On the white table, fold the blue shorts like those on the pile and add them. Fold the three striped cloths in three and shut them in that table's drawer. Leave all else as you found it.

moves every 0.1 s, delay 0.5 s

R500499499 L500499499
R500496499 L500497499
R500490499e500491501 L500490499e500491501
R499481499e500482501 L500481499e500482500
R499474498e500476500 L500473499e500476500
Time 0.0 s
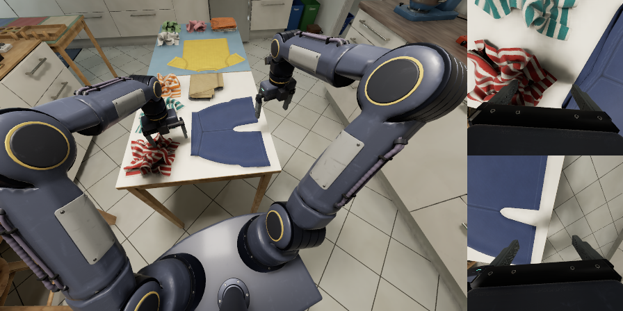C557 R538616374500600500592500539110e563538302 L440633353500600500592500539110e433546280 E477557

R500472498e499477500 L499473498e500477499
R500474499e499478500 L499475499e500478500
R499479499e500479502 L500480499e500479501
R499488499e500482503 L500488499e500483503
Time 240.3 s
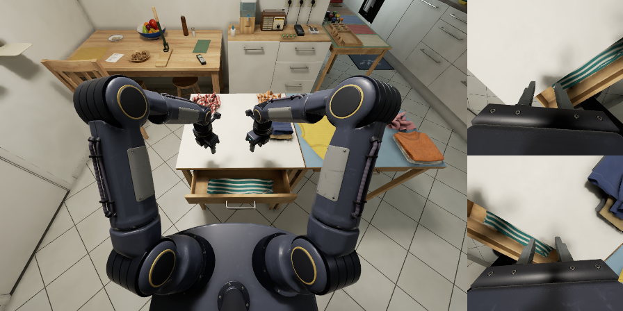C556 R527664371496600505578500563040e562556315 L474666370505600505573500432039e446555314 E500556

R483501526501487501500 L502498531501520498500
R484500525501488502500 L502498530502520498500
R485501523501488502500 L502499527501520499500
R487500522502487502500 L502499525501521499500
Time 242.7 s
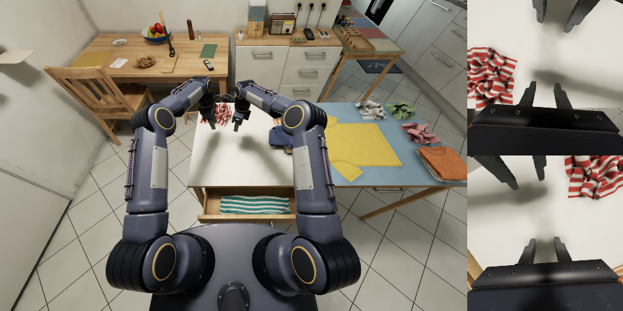C556 R506665402486599504530500595037e551584330 L477665406514599499492500400036e449587331 E500556

B519514500
B509506500
hold
hold
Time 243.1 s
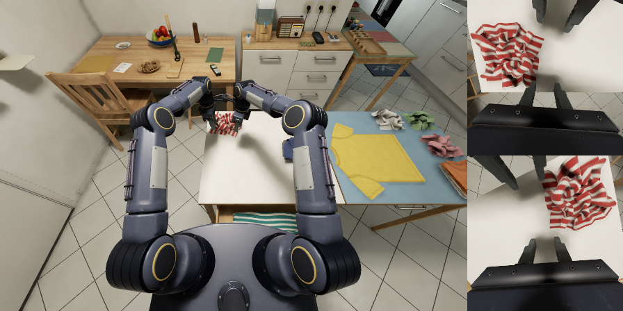C556 R506665402487599504530500595037e551584330 L477665406514599499492500400036e448587331 E500556

hold
hold
hold
hold
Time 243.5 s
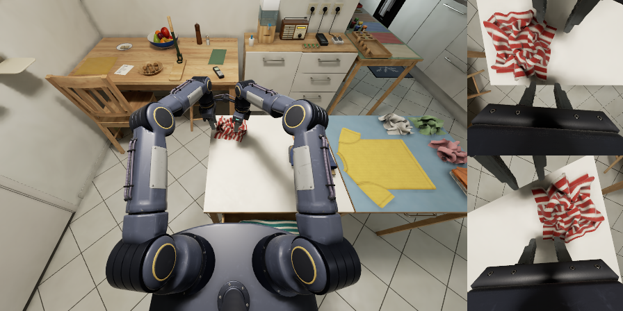C556 R506665402487599504530500595037e550583332 L477665405514599499492500400036e447586333 E500556

hold
R500504497500500499497 L500504497501499501500
R500510495500500497500 L501510496501499502497
R500516494500500497500 L501516495501499503500
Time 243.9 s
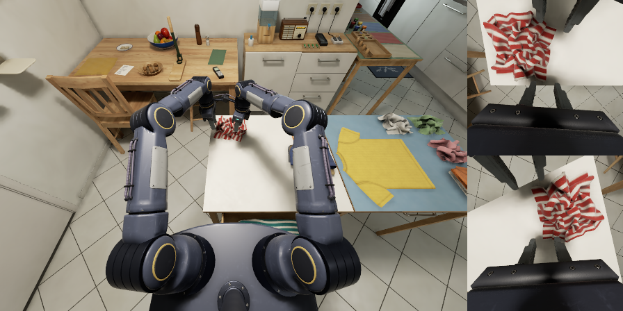C556 R506665402487599504530500595037e549584333 L477665406514599499492500400036e447587333 E500556

R501518494500500497500 L501518495501498504500
R501519493500500497500 L501519495501498504500
R500519493500500497500 L502520494501498503500
R500519494500500497500 L501520495501499503500
R500518496500500497500 L500518497502499503500
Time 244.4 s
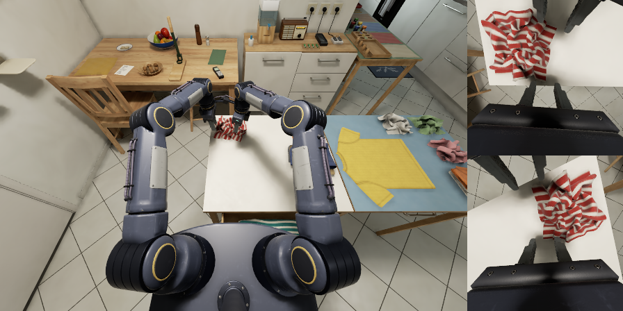C556 R506667401488599504530499595037e548584333 L477667406513599500493501400036e446587333 E500556

R501517498 L500516499
R501515500 L501515501
R502513502 L500513503
R502511503 L500511503
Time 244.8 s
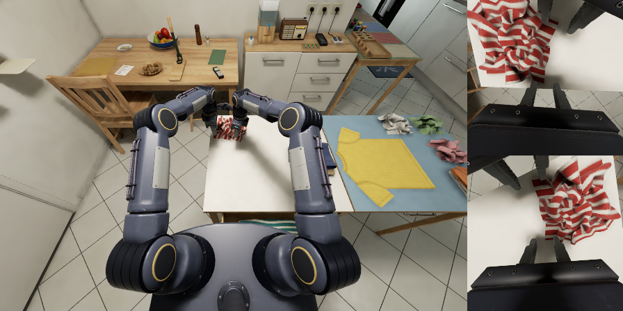C556 R506675399492600504530498595034e547586334 L477675404508600501496501400033e448588334 E500556

R502509503 L500508503
R501506503 L500506503
R501505503500501499500 L500505502
R502504502 L500504502
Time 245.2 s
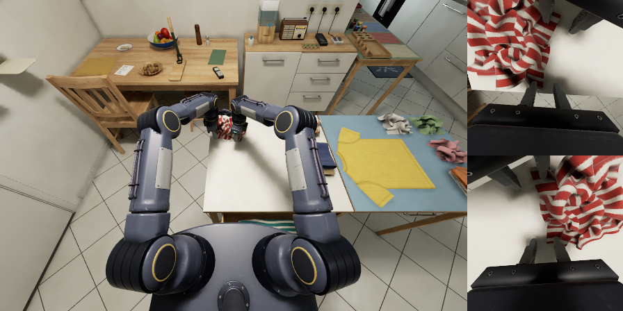C556 R506682399495600504530498595034e545590335 L477682404505600503496503400033e450591335 E500556

R501501501
hold
hold
hold
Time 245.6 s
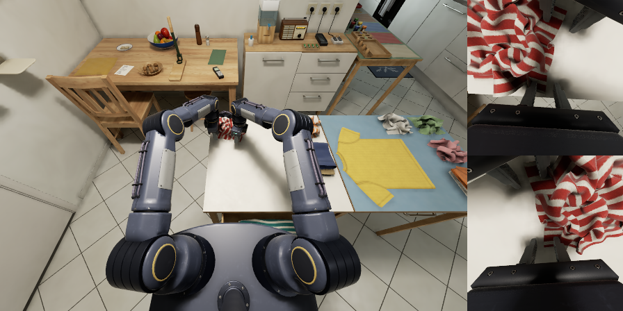C556 R507686400495600504530498595034e544594336 L477686406505600503496503400033e451595336 E500556

R500500499 L500500499
R500501499 L500501499
R500503499 L500502498
R500503499 L500503498
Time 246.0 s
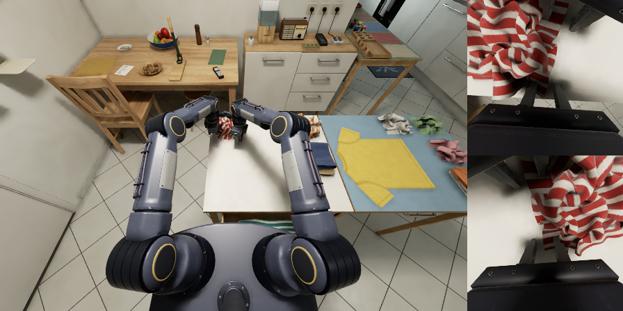C556 R507687401496600504531498595034e543596336 L477687406505600503496503400033e451597336 E500556

R501502499 L500503499
R501502499 L500503499
R500503499 L500502499
R500503499 L500503499
R500503499500500500494 L500503499500500500495
